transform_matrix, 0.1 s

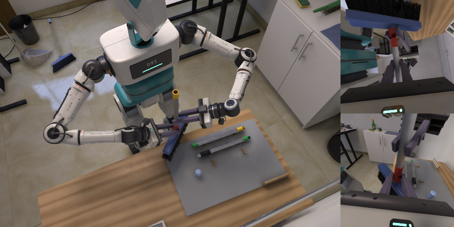R 366 -1 181, 8 89 -45, 100 -10 0, 29. L 365 -5 286, -46 -82 -34, 88 -48 0, 20. Base. Camera 859 -273 1309, -45 22 -87, 48 87 -3
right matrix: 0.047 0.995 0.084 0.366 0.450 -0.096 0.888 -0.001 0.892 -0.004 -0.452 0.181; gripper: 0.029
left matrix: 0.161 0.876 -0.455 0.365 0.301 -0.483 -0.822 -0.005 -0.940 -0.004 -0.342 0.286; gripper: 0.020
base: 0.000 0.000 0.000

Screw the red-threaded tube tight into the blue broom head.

right matrix: 0.042 0.996 0.083 0.366 0.446 -0.093 0.890 -0.001 0.894 -0.001 -0.448 0.183; gripper: 0.000
left matrix: 0.215 0.789 -0.575 0.364 0.273 -0.614 -0.740 -0.005 -0.938 0.002 -0.347 0.284; gripper: 0.000
